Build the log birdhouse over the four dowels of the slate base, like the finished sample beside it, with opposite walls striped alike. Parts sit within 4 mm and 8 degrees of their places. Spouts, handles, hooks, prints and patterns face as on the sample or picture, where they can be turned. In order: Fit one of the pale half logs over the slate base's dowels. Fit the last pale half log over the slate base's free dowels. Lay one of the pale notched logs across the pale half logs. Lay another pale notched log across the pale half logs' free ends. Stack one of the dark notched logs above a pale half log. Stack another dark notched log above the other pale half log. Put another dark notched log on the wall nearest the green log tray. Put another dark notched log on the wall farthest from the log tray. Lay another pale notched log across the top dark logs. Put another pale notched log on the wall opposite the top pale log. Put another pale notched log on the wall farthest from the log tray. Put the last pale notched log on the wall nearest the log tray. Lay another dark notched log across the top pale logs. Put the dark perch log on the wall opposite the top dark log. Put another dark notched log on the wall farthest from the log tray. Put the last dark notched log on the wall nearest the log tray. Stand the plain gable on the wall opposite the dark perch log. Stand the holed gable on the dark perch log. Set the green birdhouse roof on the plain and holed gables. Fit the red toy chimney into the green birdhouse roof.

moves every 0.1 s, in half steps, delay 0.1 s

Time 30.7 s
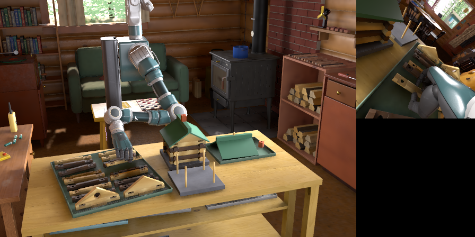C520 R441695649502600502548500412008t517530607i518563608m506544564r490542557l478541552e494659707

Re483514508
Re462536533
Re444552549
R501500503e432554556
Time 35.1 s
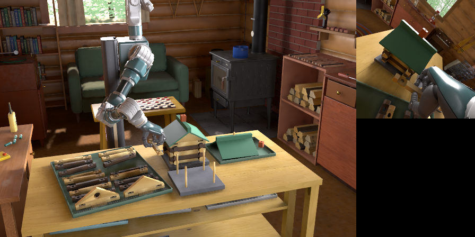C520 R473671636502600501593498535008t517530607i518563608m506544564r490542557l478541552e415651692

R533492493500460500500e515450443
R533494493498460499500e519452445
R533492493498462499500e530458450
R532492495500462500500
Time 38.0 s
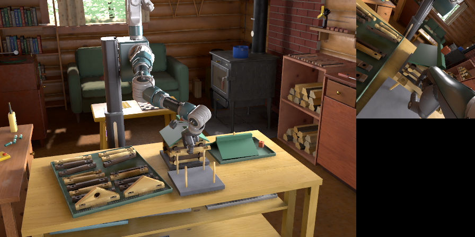C520 R508673627502600502471499596009t519530607i518562607m506544564r490542557l478541552e462610659

R495492511489488502500
R498496511494496501500
Rt499503498i501496498
hold
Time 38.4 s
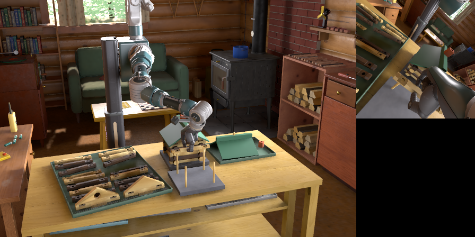C520 R508672627501600494465505593009t519530607i518562607m506544564r490542557l478541552e459610659

hold
hold
hold
R498502503
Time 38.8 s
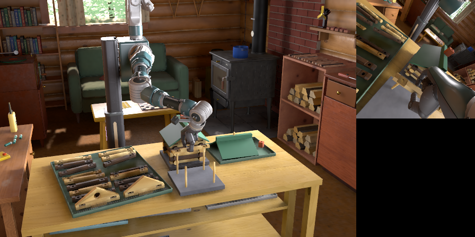C520 R508672627501600494465506594009t518530607i518563607m506544564r490542557l478541552e458610659

R498506503499502502500
R498508503
R498510506
R498512506
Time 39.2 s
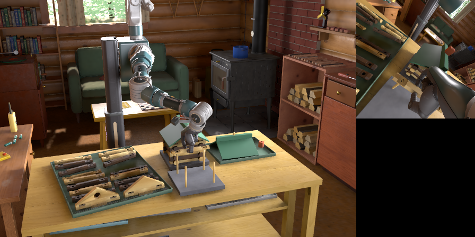C520 R508673627500600494466506594009t518530607i518563607m506544564r490542557l478541552e459610659

R498512506
R498508506
hold
hold
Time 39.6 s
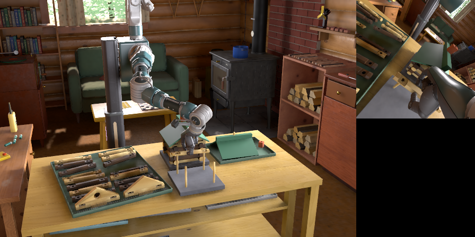C520 R508675626500600494466506594009t518530607i518563607m506544564r490542557l478541552e460611659

hold
hold
R497498508
hold
R496498509
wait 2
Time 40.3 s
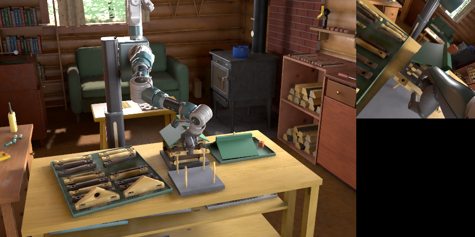C520 R508675627500600494466506594009t518530607i518563607m506544564r490542557l478541552e459611659

hold
R500504507
R500506507
R500504507
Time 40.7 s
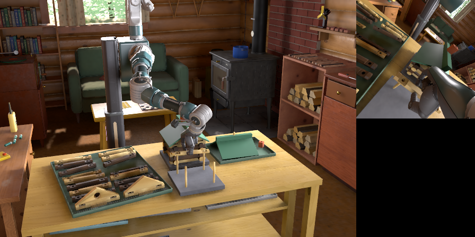C520 R508676627500600494466506594009t518530607i518563607m506544564r490542557l478541552e459611659

hold
hold
R497498508500502500500
hold
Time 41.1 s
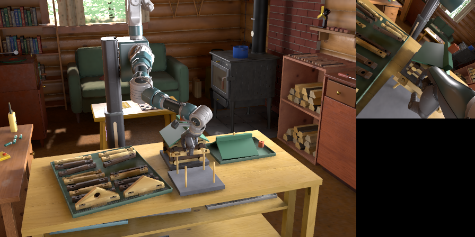C520 R508676627500600494466506594009t518530607i518563607m506544564r490542557l478541552e459611659

R497500508500500500500
R498502506
R497516508
R497532508
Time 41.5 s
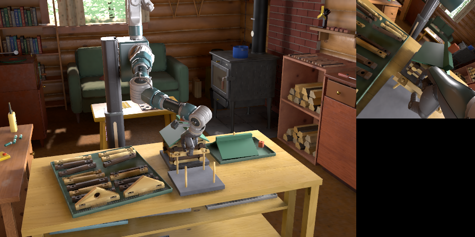C520 R508677627500600494466506594009t518530607i518563607m506544564r490542557l478541552e459611659

R496550507e524504504
R495562508
R493564507
R493560507
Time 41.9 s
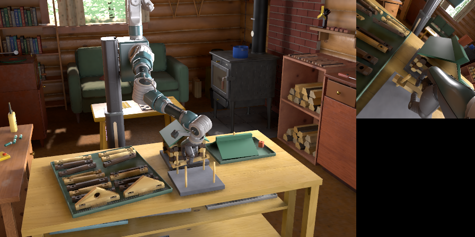C520 R508688627500600494466506594009t518530607i518562607m506544564r490542557l478541552e462612660

R493546507
R493532507
R493518507
R495508508
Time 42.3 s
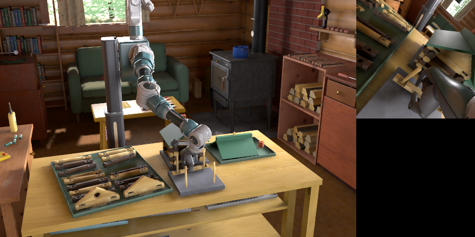C520 R507697627500600494466505594009t518530607i518563607m506544564r490542557l478541552e466618661

R495502508t499503498i501496500
hold
hold
R497498508t500502499i500498499
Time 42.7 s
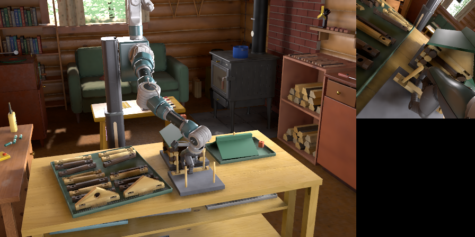C520 R507697627500600494466506594009t517530607i519563608m506544564r490542557l478541552e466618662

Rt501500500i500500499
Rt500499500i499501499
Rt500498500i499502500
Rt500497500i500503500
Rt500496500i500503500
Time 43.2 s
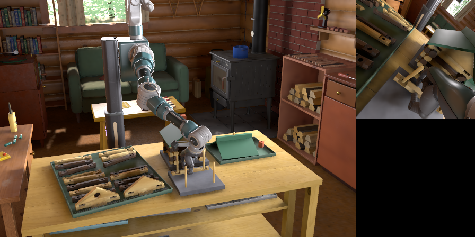C520 R507698627500600494466505594010t517529607i518564607m506544564r490542557l478541552e466619662

R497496508i500503500m500499503r500500502l500500502
Rm500499505l501498503
Rm500500506r501497504l501499505
R498496506m500500506r500498504
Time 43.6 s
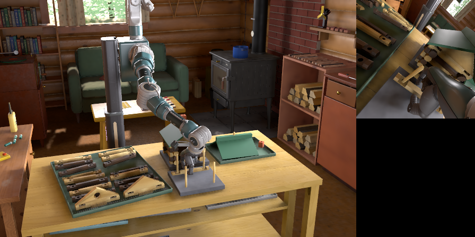C520 R507698627500600494466505594015t518525607i518567607m506543567r490542559l478540553e466619662

Rt500501500m500500505r500499503l500500504
R497496508r500500502l500499502
Rr500500502l500500502
Rr500500502
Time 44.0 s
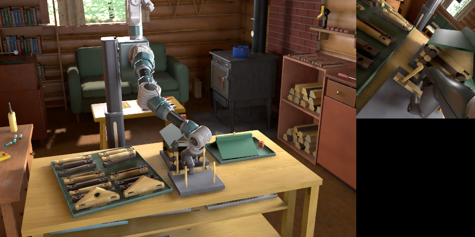C520 R508697627500600494466505594015t518526607i518567607m506543573r490541563l478539558e467619662

R496486507r500500502
R496468507500504500500r500500502
R494452506500508500500
R491444503500514500500
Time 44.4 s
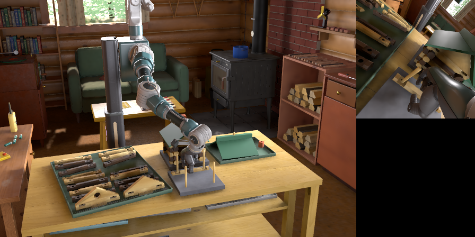C520 R508695627500600494467505594014t518526607i518567607m506543574r490540565l478539559e465617661

R487444501500520500500
R486448500500526500500
R485454497500532500500e477488495
R484460495500536500500
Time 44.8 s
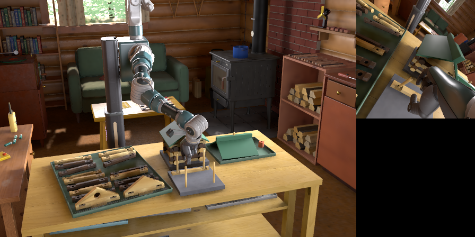C520 R505684625499600494480505598014t518526607i518567607m506543574r490540566l478540559e459612659

R485464493501536498500
R484468492501538498500
R484470492500540500500
R482474491500540500500
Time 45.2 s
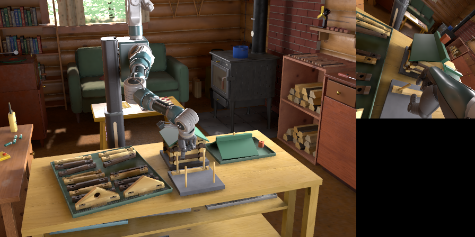C520 R502676622499600495507505600014t518526607i518567607m506543574r490540566l478540559e452612659

R483478489501538498500
R483482489501538498500
R485482490500540500500
R485484490500540500500
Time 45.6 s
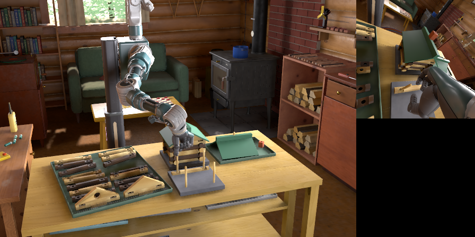C520 R498671619498600497535504594014t518526607i518567607m506543574r490540566l478540559e445614660

R483484489500540500500
R483486489501540498500e483516508
R483486489501538498500e487528513
R484486487499538497500e488526511
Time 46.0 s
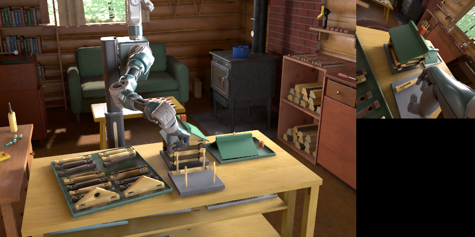C520 R495668616497600498560503580014t518526607i518567607m506543574r490540566l478540559e438616662

R484486487500540500500
R483486489500540500500
R483488489500538500500e489520510
R483488489498538499500e491524511
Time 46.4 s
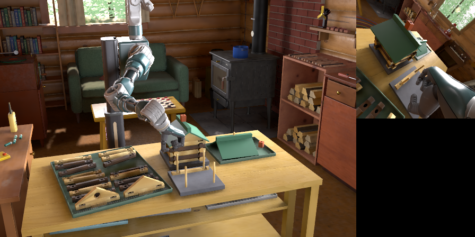C520 R491665612498600500581502559014t518526607i518567607m506543574r490540566l478540559e432621664

R486488489499540497500
R484486487501540498500
R484486487501540498500e495520511
R484486487500538500500e500524512
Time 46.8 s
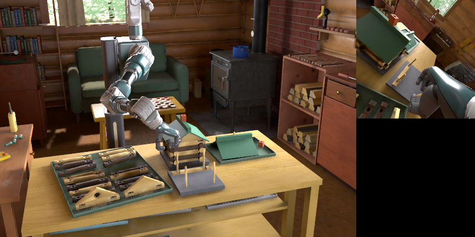C520 R487663609499600501594501534014t518526607i518567607m506543574r490540566l478540559e427625668

R484486487498538499500e493516510
R484486487498540499500
R483486489500540500500
R483488489500540500500
